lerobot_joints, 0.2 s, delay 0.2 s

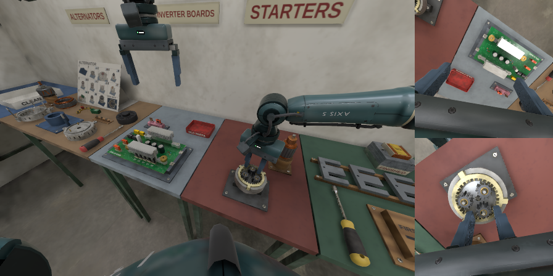R joints 108 35 -109 110 -79 77 -76, 419 -121 100, 0 0 -100, 54 84 0, 33. L joints 135 26 -118 72 -51 98 -141, 498 179 343, 0 0 -100, 0 100 0, 110. Torso joints 324. Base. Camera 115 7 463, 77 6 -64, 8 -100 0
{"right_j1.pos": 107.6, "right_j2.pos": 35.0, "right_j3.pos": -109.4, "right_j4.pos": 109.6, "right_j5.pos": -79.2, "right_j6.pos": 76.8, "right_j7.pos": -76.2, "right_grip.pos": 30, "left_j1.pos": 135.3, "left_j2.pos": 26.4, "left_j3.pos": -118.1, "left_j4.pos": 72.2, "left_j5.pos": -51.1, "left_j6.pos": 98.3, "left_j7.pos": -141.4, "left_grip.pos": 100, "t1.pos": 324.3, "forward.pos": 0.0, "left.pos": 0.0, "turn_left.pos": 0.0}

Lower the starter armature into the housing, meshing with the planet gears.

{"right_j1.pos": 112.2, "right_j2.pos": 37.2, "right_j3.pos": -105.5, "right_j4.pos": 107.2, "right_j5.pos": -73.6, "right_j6.pos": 83.3, "right_j7.pos": -80.9, "right_grip.pos": 66, "left_j1.pos": 135.2, "left_j2.pos": 26.3, "left_j3.pos": -118.1, "left_j4.pos": 72.2, "left_j5.pos": -51.1, "left_j6.pos": 98.3, "left_j7.pos": -141.4, "left_grip.pos": 100, "t1.pos": 324.4, "forward.pos": 0.0, "left.pos": 0.0, "turn_left.pos": 0.0}
